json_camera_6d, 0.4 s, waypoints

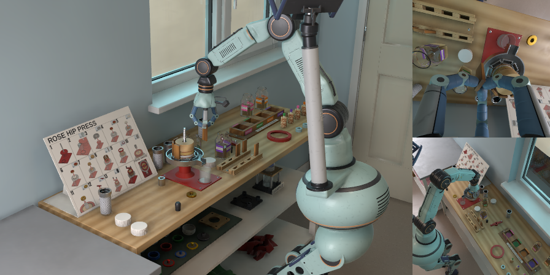R -9 -40 2279, -5 94 34, -83 15 -54, 6, tips 0 -14 132, 7 7 130, -7 7 130. Base. Camera 1041, 1 -92 -39
{"arm": {"position": [-0.009, -0.040, 2.279], "rotation": [0.561, 0.303, -0.770, -0.826, 0.152, -0.542], "gripper": 0.006, "thumb": [0.000, -0.014, 0.132], "index": [0.007, 0.007, 0.130], "middle": [-0.007, 0.007, 0.130]}, "base": [0.000, 0.000, 0.000]}

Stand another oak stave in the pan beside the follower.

{"arm": {"position": [-0.057, -0.010, 2.274], "rotation": [0.783, 0.247, -0.571, -0.619, 0.218, -0.755], "gripper": 0.000, "thumb": [0.000, -0.008, 0.129], "index": [0.005, 0.003, 0.128], "middle": [-0.005, 0.003, 0.128]}, "base": [0.000, 0.000, 0.000]}
